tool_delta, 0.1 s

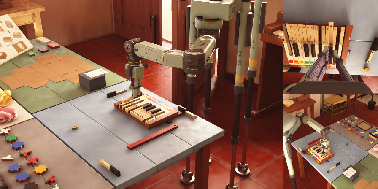R -62 907 1841, -1 100 -1, -66 0 75, 10. Base. Camera 999, -1 45 89, 100 3 0

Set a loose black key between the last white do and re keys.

R492497513500499506490 B500500500
